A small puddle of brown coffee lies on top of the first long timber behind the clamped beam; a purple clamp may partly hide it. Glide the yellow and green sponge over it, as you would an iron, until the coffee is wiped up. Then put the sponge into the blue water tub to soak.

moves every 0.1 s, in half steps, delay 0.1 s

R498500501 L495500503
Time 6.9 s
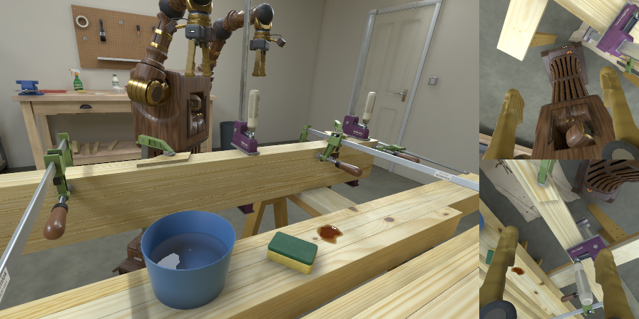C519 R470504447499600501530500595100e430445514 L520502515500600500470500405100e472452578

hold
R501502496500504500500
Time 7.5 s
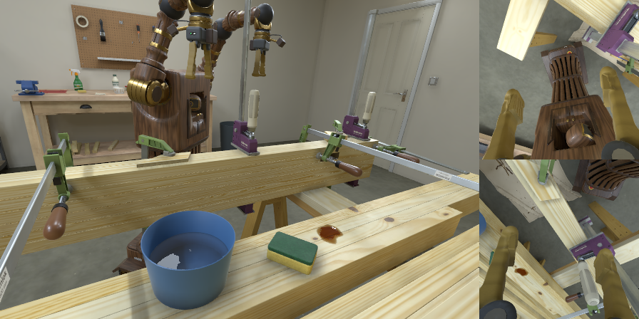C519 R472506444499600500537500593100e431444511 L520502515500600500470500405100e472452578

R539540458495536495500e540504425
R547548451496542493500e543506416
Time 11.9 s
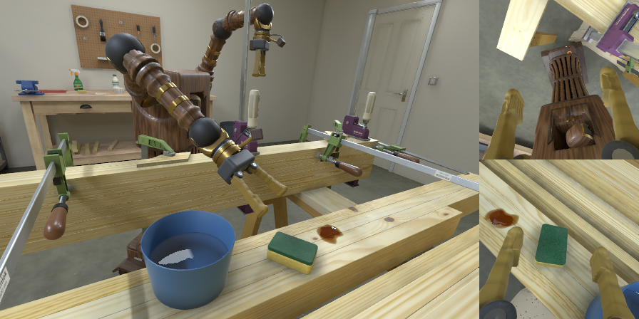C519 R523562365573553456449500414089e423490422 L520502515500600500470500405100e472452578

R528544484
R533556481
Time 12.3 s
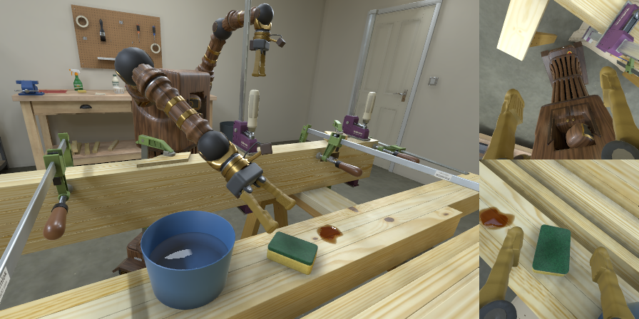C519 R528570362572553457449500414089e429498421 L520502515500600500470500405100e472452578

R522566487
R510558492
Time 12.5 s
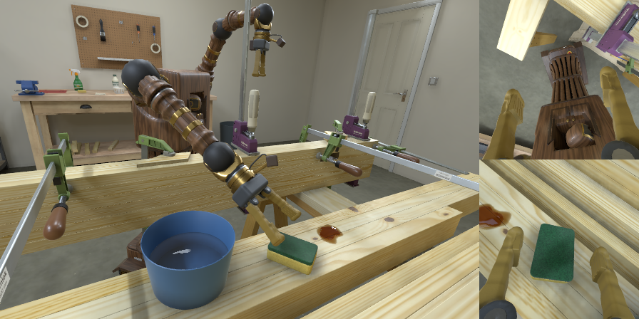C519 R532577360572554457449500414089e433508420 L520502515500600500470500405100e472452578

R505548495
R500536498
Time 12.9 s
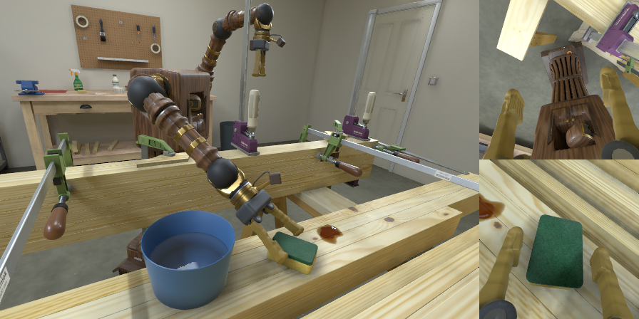C519 R533585359573553457449500414089e435515420 L520502515500600500470500405100e472452578

hold
hold
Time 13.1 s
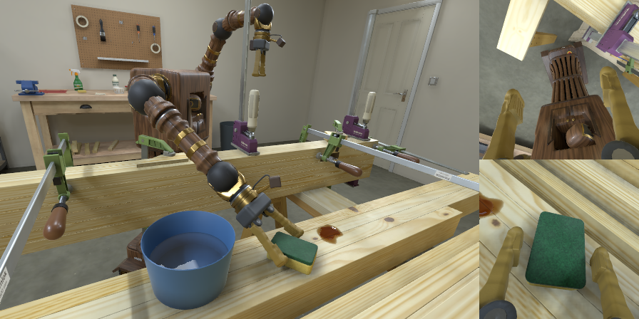C519 R533586359573553457449500414089e435517420 L520502515500600500470500405100e472452578

R495496503498500500460
R495496503498500500460
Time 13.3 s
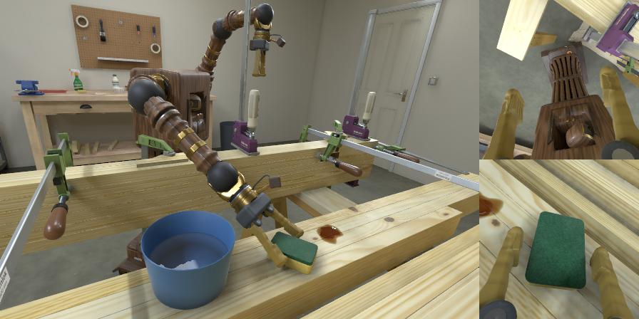C519 R533586359573553457448500414089e435517420 L520502515500600500470500405100e472452578

R493496503500500500460
R493494503500500500500
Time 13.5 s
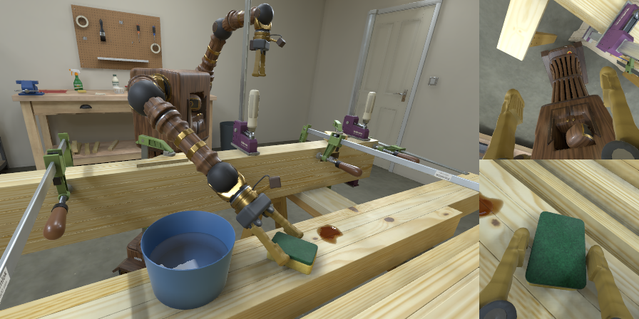C519 R534586359573553456449500414066e435517420 L520502515500600500470500405100e472452578

hold
hold
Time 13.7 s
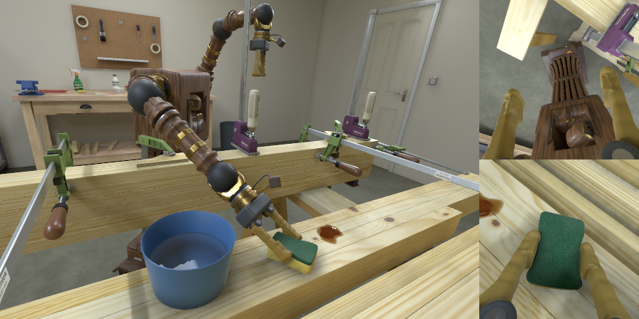C519 R533586359573553456449500414049e435517420 L520502515500600500470500405100e472452578

hold
hold
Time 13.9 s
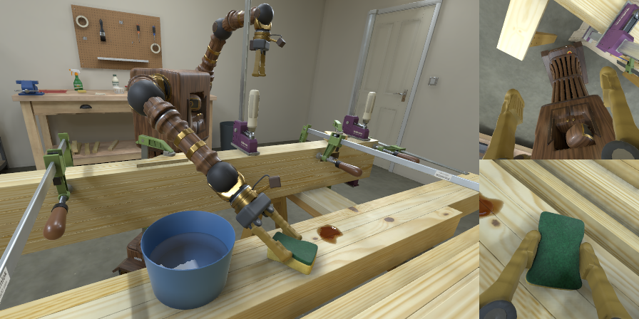C519 R534586359573553457449500414049e435517420 L520502515500600501470500405100e472452578

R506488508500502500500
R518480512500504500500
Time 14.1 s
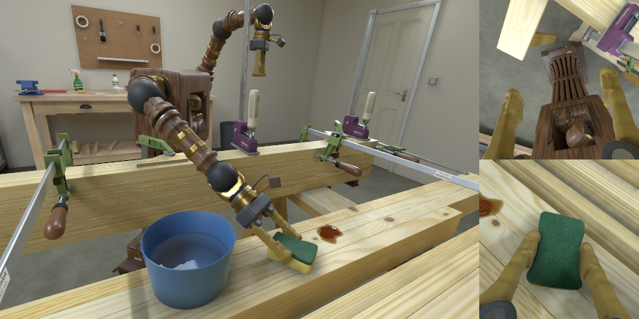C519 R534586359573553456448500414049e435517420 L520502515500600501470500405100e472452578

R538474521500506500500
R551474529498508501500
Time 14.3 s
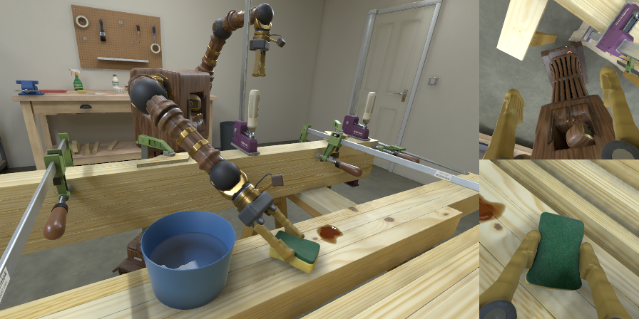C519 R536585360572553456448500415049e437516420 L520502515500600501470500405100e472452578

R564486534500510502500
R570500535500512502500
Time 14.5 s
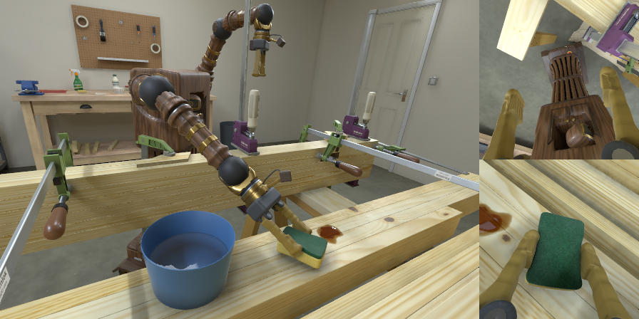C519 R540583362571553454446500416053e442514423 L520502515500600501470500405100e472452578

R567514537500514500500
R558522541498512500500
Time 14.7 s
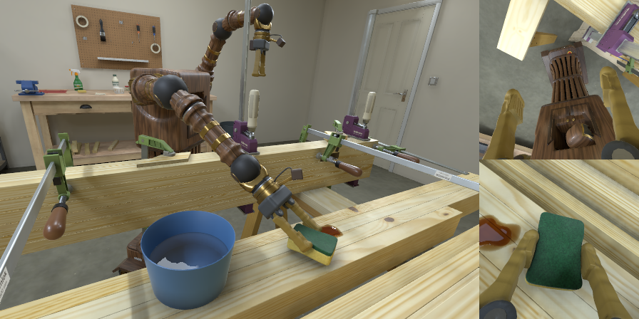C519 R547583364569554452443500418054e449513427 L520502515500600501470500405100e472452578

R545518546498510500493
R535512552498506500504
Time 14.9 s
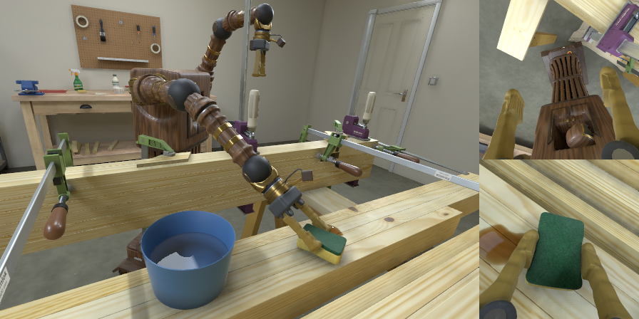C519 R553585368568554450441500420054e457515432 L521502515500600501470500405100e472452578

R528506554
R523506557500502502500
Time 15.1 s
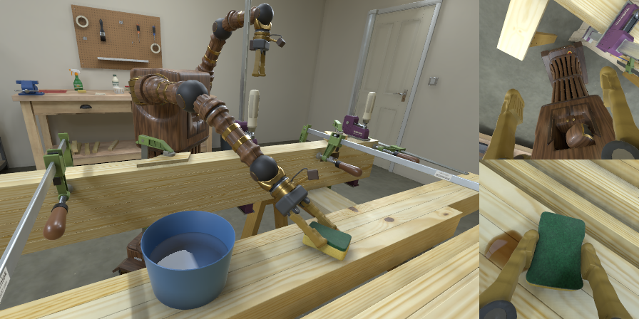C519 R558586373568553449440500420054e464516439 L520502515500600501470500405100e472452578

R521504557
R521502557
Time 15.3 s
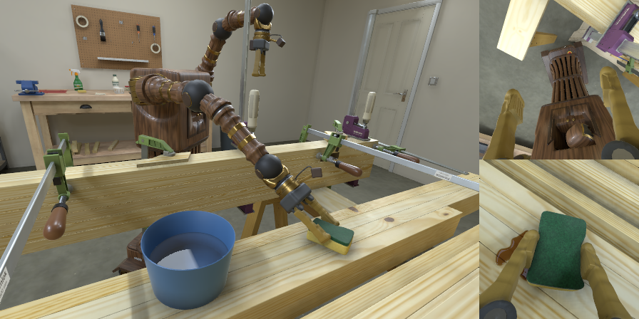C519 R562586378567553449440500420049e468515442 L520502515500600501470501405100e472452578

R519502558
R514502555
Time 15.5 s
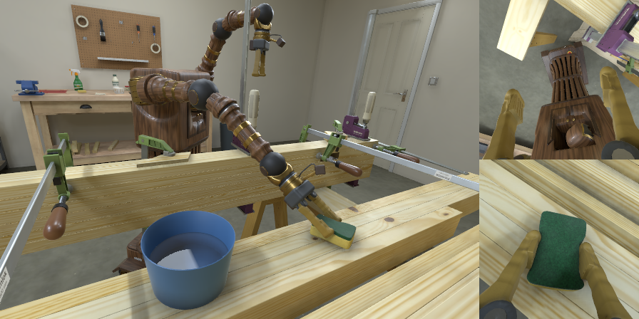C519 R565586383567553449440499420049e471515447 L520502515500600501470500405100e472452578

R494504542500504502500
R477504529
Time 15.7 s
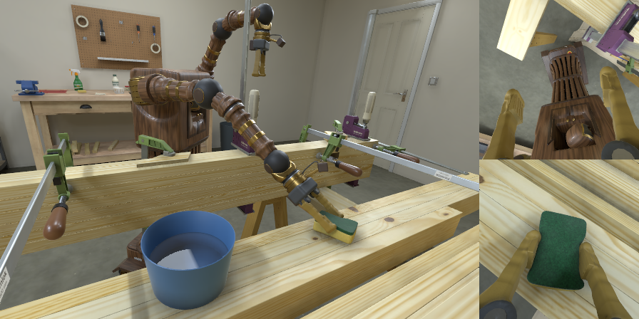C519 R567586386567553449440499420049e473514449 L520502515500600501470500405100e472452578

R456504502500502500500e494514490
R444504476e481522467
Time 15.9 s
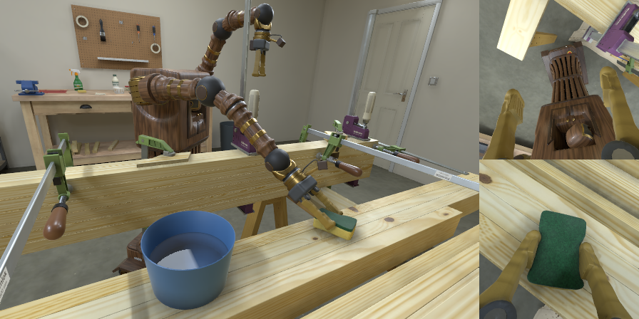C519 R567586389567553448439499421049e473511450 L521502515500600501470500405100e472452578

R438502450e471530458
R436502440e470536460
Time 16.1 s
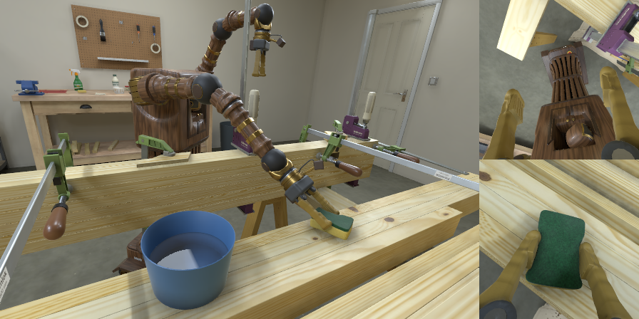C519 R564586388567553448439500420049e472511448 L520502515500600500470500405100e472452578

R438502434e473542465
R438502434
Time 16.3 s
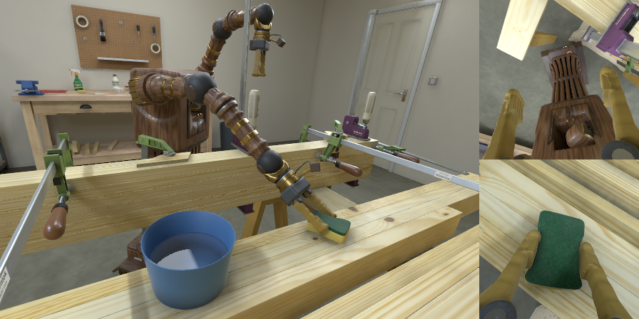C519 R560586382567553449439500420049e466511441 L520502515500600500470500405100e472452578

R438500434
R439494436
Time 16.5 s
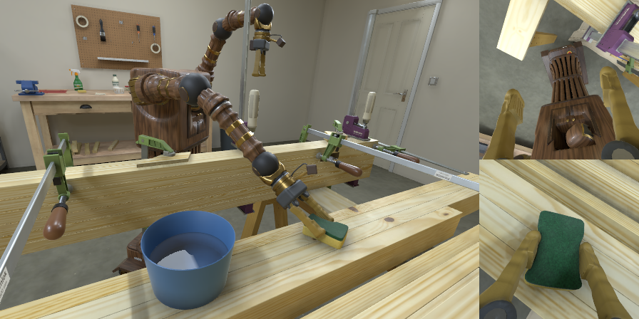C519 R556586377567553449440500420049e462511437 L520502515500600500470500405100e472451578

R441480439
R442464443500500500500
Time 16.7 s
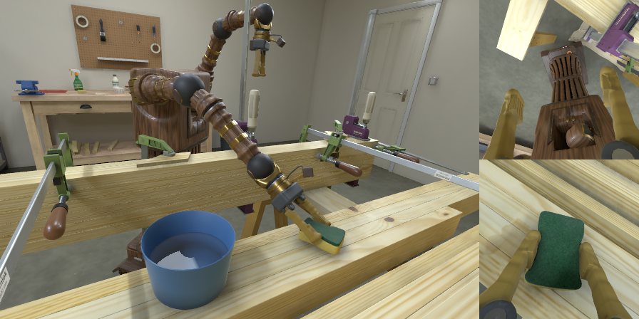C519 R553586373567553448439500421049e460512435 L520502515500600500470500405100e472451578

R446452450
R449446455
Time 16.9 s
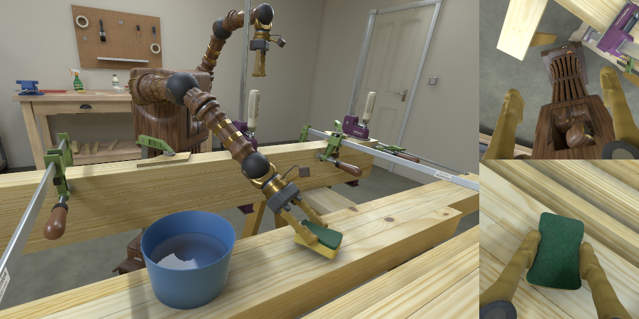C519 R549582368568553449440500420049e454509431 L520502515500600501470500405100e472451578

R457452463
R464460469
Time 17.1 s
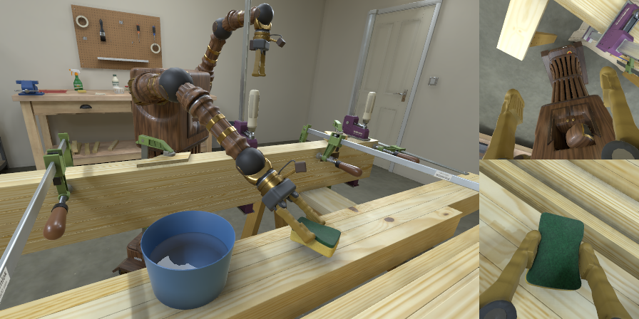C519 R546578364568553449440500420049e451507429 L520502515500600500470500405100e472451578

R474474481
hold
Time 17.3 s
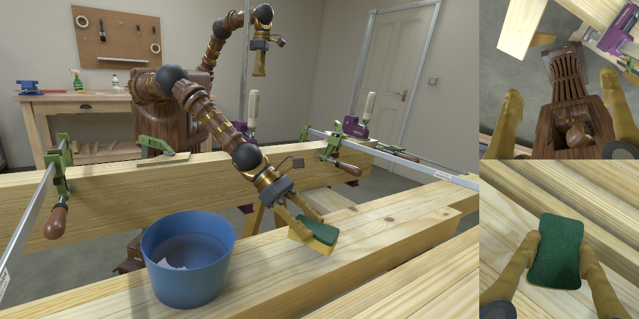C519 R544575362568553449440500420049e450505428 L520502515500600501470500405100e472451578

hold
hold
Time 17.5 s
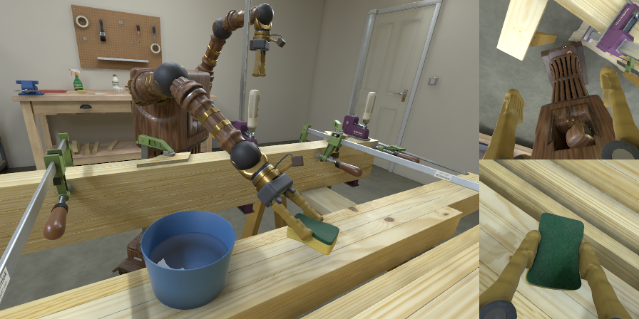C519 R544574362568553449440500420049e449505428 L520502515500600501470500405100e472451578

hold
hold
